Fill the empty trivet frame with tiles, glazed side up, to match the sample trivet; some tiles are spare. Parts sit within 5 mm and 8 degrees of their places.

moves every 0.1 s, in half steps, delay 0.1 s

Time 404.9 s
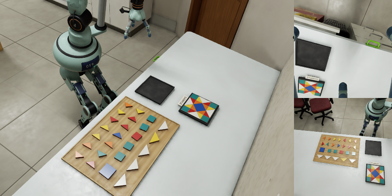C546 R502690575501600500571499571142t500418647i571541647m429541647e421604597

hold
B501499500
B504496500
B508491500
B512486500
B515482500
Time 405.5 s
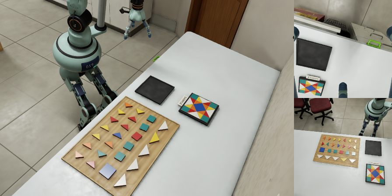C546 R502690573501600500571499571142t500418647i571541647m429541647e421604595

B519478500
B522475500
B525471499
B527469499
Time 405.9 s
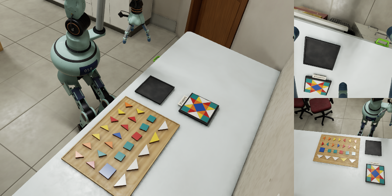C546 R501690561501600500571499571142t500418647i571541647m429541647e420604583

B529466500
B531465500
B532463500
B532463499
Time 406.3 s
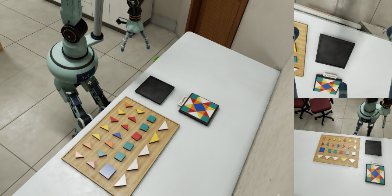C546 R499690541501600500571499571142t500418647i571541647m429541647e419604564

B532462499
B532463500
B532464500
B531465500
